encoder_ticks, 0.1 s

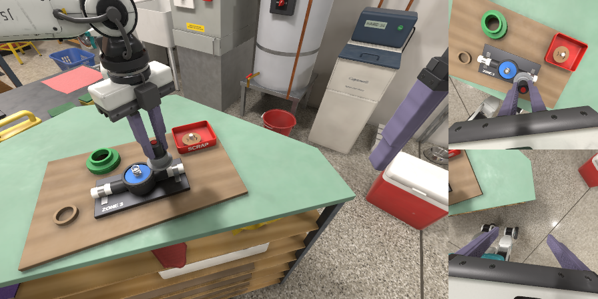R joints -19 132 42 114 132 -88 46, 356 -259 250, 0 0 -100, 0 -100 0, 128. L joints 115 38 -107 98 -71 86 111, 468 178 137, 1 -1 -100, 81 -58 1, 25. Torso joints 363. Base. Camera 152 6 456, 71 5 -70, 7 -100 0
1830,3547,2531,3342,3552,1051,2566,128,3352,2486,831,3166,1235,3023,3308,25,363,0,0,2048

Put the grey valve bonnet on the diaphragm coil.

1830,3547,2531,3343,3551,1051,2566,128,3386,2561,806,3205,1239,3039,3269,9,363,0,0,2048
